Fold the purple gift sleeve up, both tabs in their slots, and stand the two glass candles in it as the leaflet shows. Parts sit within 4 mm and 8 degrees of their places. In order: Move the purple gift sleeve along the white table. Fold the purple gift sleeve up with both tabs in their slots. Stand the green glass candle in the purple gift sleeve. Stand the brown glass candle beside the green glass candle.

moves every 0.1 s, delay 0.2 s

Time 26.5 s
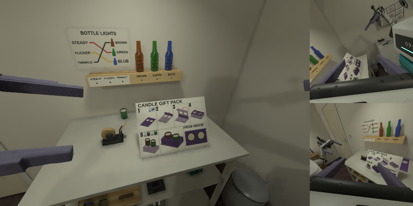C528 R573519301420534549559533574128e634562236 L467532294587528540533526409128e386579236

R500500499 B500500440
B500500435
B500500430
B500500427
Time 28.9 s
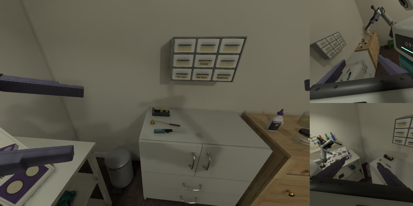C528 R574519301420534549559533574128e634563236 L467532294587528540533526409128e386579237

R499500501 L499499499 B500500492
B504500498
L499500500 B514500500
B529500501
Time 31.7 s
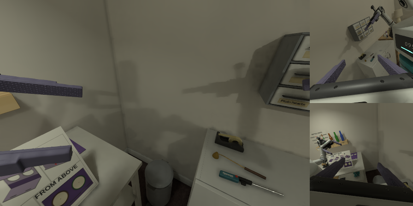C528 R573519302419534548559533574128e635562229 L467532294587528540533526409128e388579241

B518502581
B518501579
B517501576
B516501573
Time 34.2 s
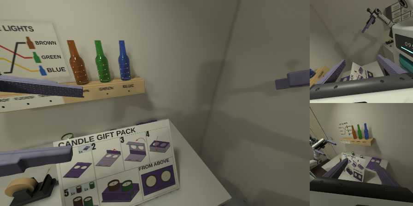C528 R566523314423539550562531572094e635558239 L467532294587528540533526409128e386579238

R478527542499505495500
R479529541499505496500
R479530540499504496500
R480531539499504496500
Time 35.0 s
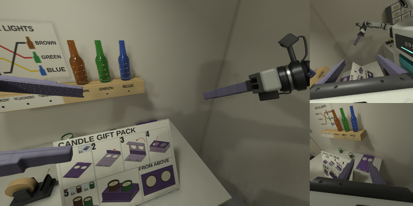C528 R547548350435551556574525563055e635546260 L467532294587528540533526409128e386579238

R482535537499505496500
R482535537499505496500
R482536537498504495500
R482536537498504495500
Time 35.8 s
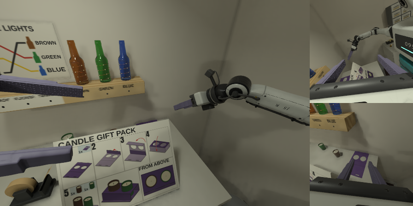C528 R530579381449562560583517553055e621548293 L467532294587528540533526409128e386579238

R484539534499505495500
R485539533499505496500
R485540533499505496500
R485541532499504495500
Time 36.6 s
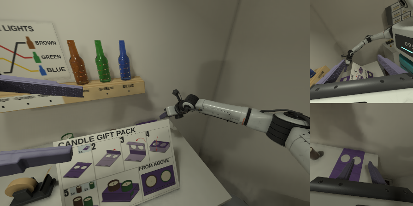C528 R514613410465571561590507543055e592558316 L467532294587528540533526409128e386579238

R489537525500504496500
R492530519499503497500
R494521514500502498500
R498511508
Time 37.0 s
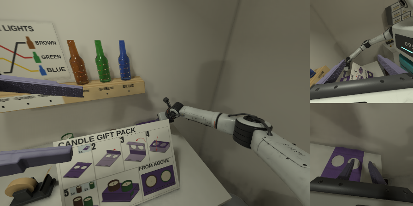C528 R508631421473574562592502538055e571565321 L467532294587528540533526409128e386579238

R500504503
R501500501500501500500
hold
R500500501
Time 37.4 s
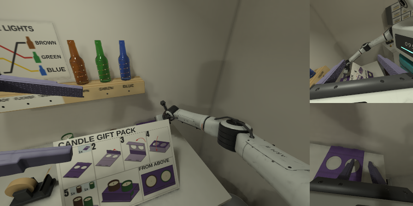C528 R507637425475574562593500537055e562568321 L467532294587528540533526409128e386579238

R501506501
R502511501500501500500
R502514501
R501511501
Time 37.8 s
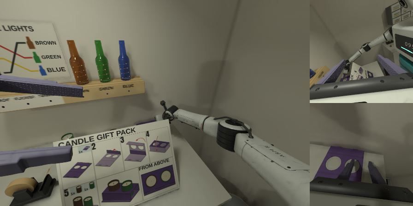C528 R507638425476574562593500536055e561569321 L467532294587528540533526409128e386579238

R500507500
hold
hold
R500504500500500499460
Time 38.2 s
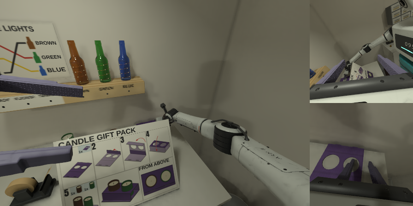C528 R507642426476574563594500535055e559571321 L467532294587528540533526409128e386579238

R500504500500500499460
R500504500499500500460
hold
R500504500500500499460
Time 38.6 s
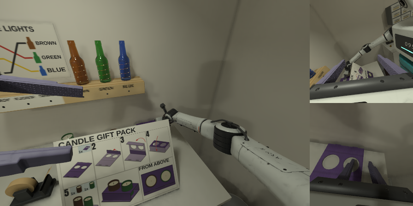C528 R507641426477574563593499535055e559571321 L467532294587528540533526409128e386579238

R498504499500500500470
hold
hold
hold
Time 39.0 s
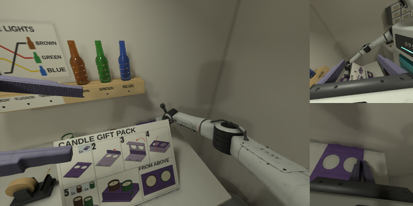C528 R507642426476574563593500536013e559571321 L467532294587528540533526409128e387579238

hold
R501492500
R501480499499500500500
R501472498496501505500
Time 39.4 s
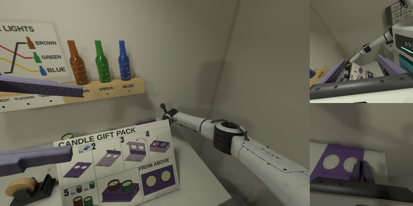C528 R507641426476574563594500535013e559571321 L467532294587528540533526409128e386579238

R501473494492503509500
R501480491489503512500
R501486491488504513500
R502489491488504514500
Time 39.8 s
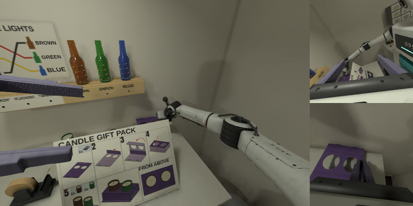C528 R507631424471577557594511532012e564566322 L467532294587528540533526409128e386579238

R501489490488504514500
R501489490488504513500
R501487490488504513500
R501482489487504512500
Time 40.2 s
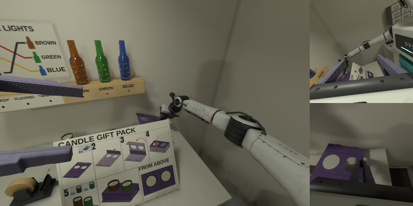C528 R508626419458579545591535522012e568565322 L467532294587528540533526409128e386579238

R501476487486504510500
R500466486487503504500
R499457486489501496500
R498457487493498488500
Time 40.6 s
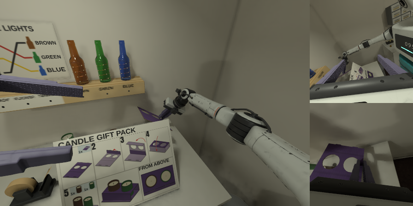C528 R509617414448579532585553508012e570562322 L467532294587528540533526409128e386579238

R497461489497496484500
R496464488500494483500
R494465483503492484500
R490467473506490487500
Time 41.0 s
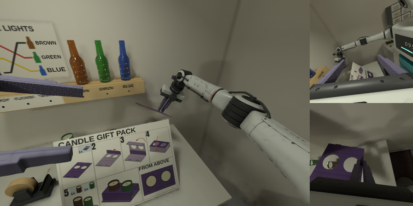C528 R508598409462589524592538507012e564549324 L467532294587528540533526409128e387579238

R487470465508488490500
R485474459508487493500e530488494
R483477456508486496500
R481480455508486498500
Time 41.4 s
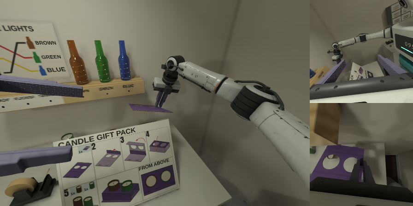C528 R503584396475592529595518525012e568541324 L467532294587528540533526409128e386579238

R481482455507486500500
R480482454507485501500
R480483453508485501500
R479484452508485502500
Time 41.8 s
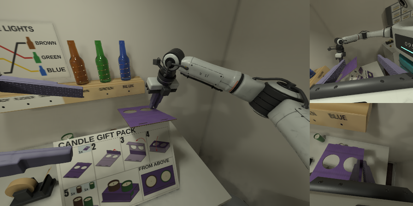C528 R496576377471589536588511546013e579537321 L467532294587528540533526409128e387579238

R479485452508485503500
R479486452507486503500
R480487453507486503500
R481488455507486503500
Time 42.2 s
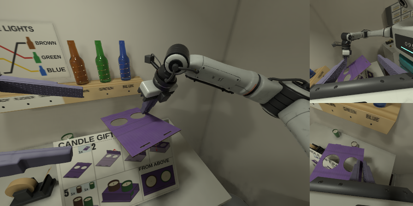C528 R487569356460583540576505565013e585536319 L467532294587528540533526409128e387579238

R482489459506487504500
R485491466505489503500e500495499
R490494475503492502500
R494497487
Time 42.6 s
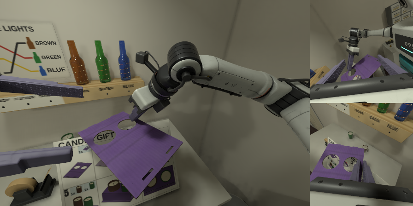C528 R480564337449576540562501578013e586535319 L467532294587528540533526409128e386579238

R498500496500499501500
hold
hold
hold
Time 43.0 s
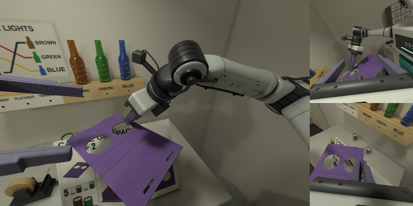C528 R478562332446574539558500581013e585534319 L467532294587528540533526409128e386579238

B495500499
B486500498
B475500496
B466500495
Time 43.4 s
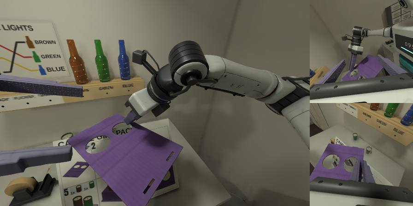C528 R478563332446574539558500581013e585534319 L467532294587528540533526409128e386579238

B457500494
B450500493
B444501491
B439501490
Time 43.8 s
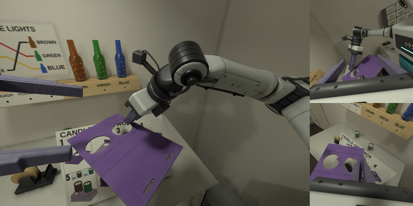C528 R478563332446574539558500581013e584534321 L467532294587528540533526409128e386579240

B435501490
B433500490
B432500490
B433501490
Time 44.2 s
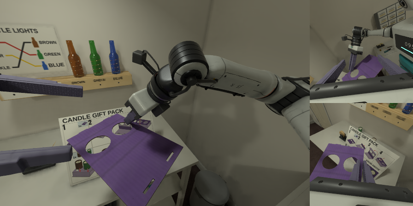C528 R478562332446574539558500581013e584534322 L467532294587528540533526409128e385579241

B436501491
B441501491
B446500492
B452500493
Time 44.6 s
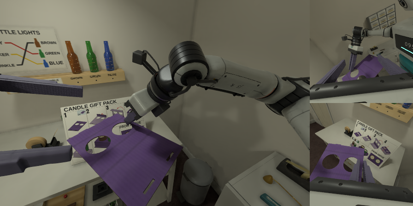C528 R478562332446574539558500581013e584534322 L467531294587528540533526409128e385579241

B460500494
R499500501 B469500495
B478500496
B488500498
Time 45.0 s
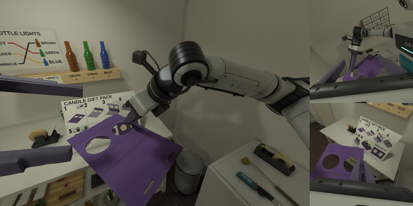C528 R478562332445574539558500581013e585534321 L467531294587528540533526409128e386579240

B496500501
B500500508
B501500518
B500500528
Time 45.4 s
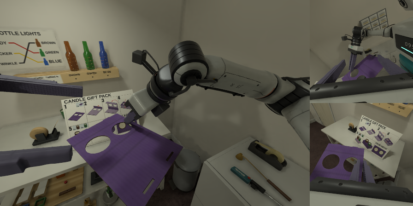C528 R478562332446574539558500581013e586534318 L467532294587528540533526409128e386579238

B499500537
R499500499 B499500545
L499500499 B500500553
B500500560
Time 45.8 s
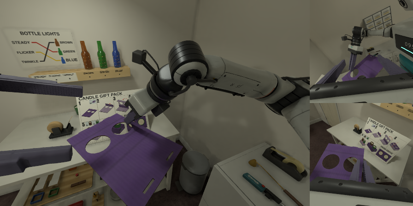C528 R478562332446574539558500581013e587534317 L467532294587528540533526409128e387579240

B500500566
B500500571
B500500575
R499500500 B500500578
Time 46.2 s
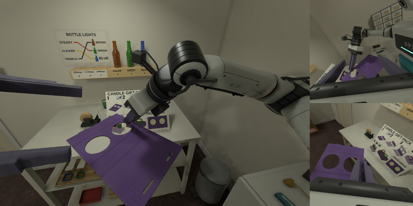C528 R478562332446574539558500581013e588534316 L467532293587528540533526409128e387579241

B500500580
B500500580
L500500500 B500500578
B500500576
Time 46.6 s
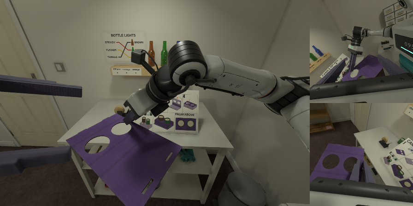C528 R477562332446574539558500581013e588534316 L467532293587528540533526409128e387579242

R500500500500499500500 B500500573
B500500569
R501500500 B500500563
B500500557
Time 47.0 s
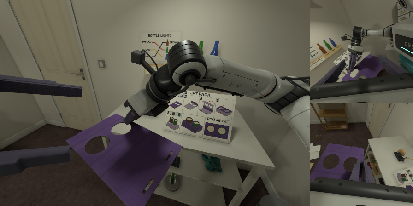C528 R477562332446575538557500582013e588534317 L467532294587528540533526409128e387579241

B500500549
B500500541
B500500532
R501499500 L501500500 B500500522
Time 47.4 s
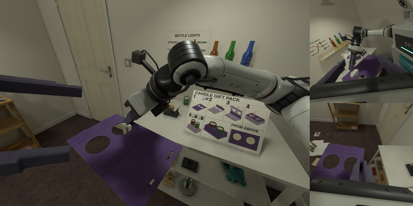C528 R477562332446575538557500582013e587534317 L467532294587528540533526409128e387579240

B500500513
R502500500500501500500 L502500501 B501500503
B507500494
B516500486
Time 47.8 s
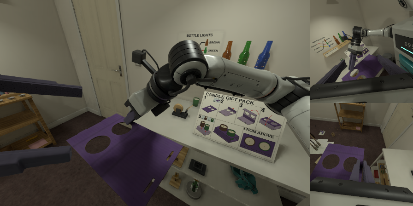C528 R478562332446574539558500582013e586534319 L467532294587528540533526409128e386579238

R499501502 B525500478
R499501503 B534499470
B542499464
R501501501 B548498458
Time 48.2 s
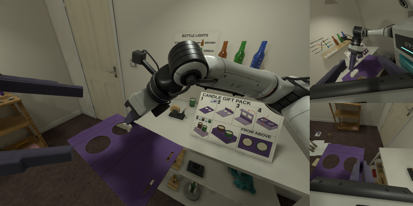C528 R478562332446574539558500581013e585534318 L467532294587528540533526409128e387579235

B554497452
R501500500 B560497447
R501500501 L501500501 B564497443
B566497441
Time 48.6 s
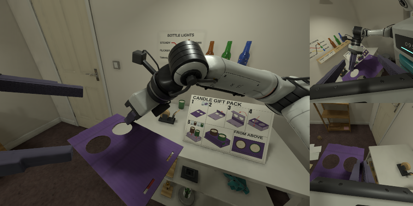C528 R478562332446574539558500581013e585534317 L467532294587528540533526409128e387579233

B568496439
B569496439
B568496440
B566496441
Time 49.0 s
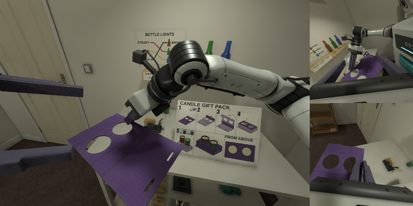C528 R478562332446574539558500581013e585534317 L467531294587528540533526409128e388579232

B563496444
B558497448
B552498453
B546499459
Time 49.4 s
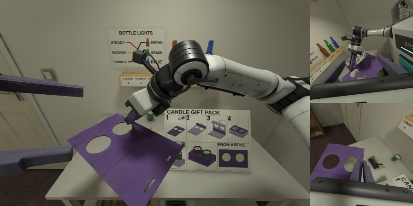C528 R478562332446575539558500581013e585534317 L467532294587528540533526409128e387579233

B539499465
B532499472
B523499480
B514500488
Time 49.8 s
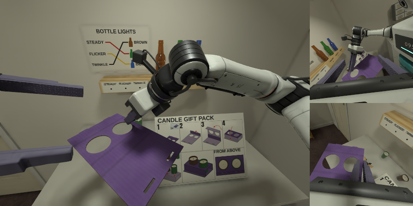C528 R478562332446575539558500581013e585534317 L467532294587528540533526409128e387579235

R499499498 L499499498
hold
hold
hold
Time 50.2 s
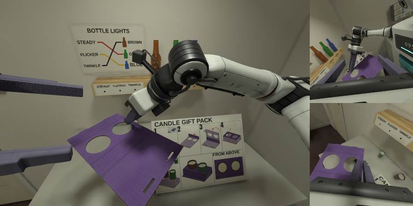C528 R478562332446575539558500581013e586534318 L467531294587528540533526409128e387579238

hold
hold
hold
R493509497
R485519494
